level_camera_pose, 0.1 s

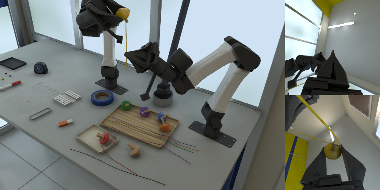R -58 256 882, 69 -46 -55, 42 -37 83, 46. L -40 350 772, -74 -65 -16, 64 -63 -43, 0. Camera 750, 1 54 84, 100 -2 0
R486564470569454445542463583046 L490587443426435484564437457000

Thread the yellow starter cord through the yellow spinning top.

R486564470569454445542463583042 L490588443426435484564437456000
